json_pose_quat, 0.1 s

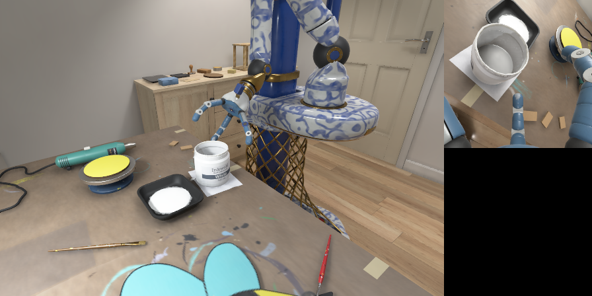R 19 -446 120, 15 -79 -59, -97 -23 7, 135, tips 0 -112 126, 61 35 146, -39 22 146. Camera 572 -791 400, -74 49 -45, 57 82 -3
{"arm": {"position": [0.019, -0.446, 0.120], "rotation": [0.304, 0.709, -0.541, 0.336], "gripper": 0.135, "thumb": [0.000, -0.112, 0.126], "index": [0.061, 0.035, 0.146], "middle": [-0.039, 0.022, 0.146]}}

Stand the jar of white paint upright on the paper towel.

{"arm": {"position": [0.019, -0.446, 0.119], "index": [0.061, 0.036, 0.147]}}
